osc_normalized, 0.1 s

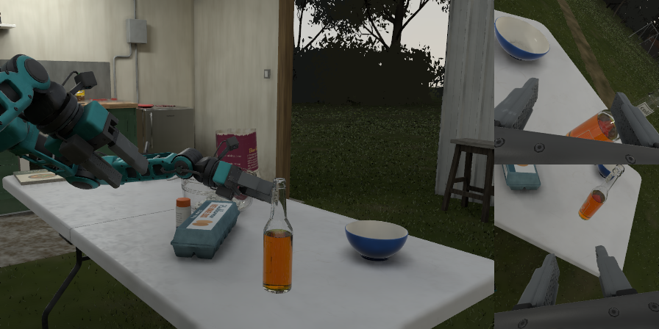R 429 39 280, 50 53 -68, 86 -21 47, 48. L 639 355 175, 95 -19 -26, -6 -90 44, 94. Camera 713 -702 434, -12 98 -18, 99 12 1

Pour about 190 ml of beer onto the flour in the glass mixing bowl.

[0.000, 0.000, 0.000, 0.000, 0.000, 0.000, -0.03, -0.052, -0.089, -0.053, 0.133, -0.028, -0.133, -0.99]
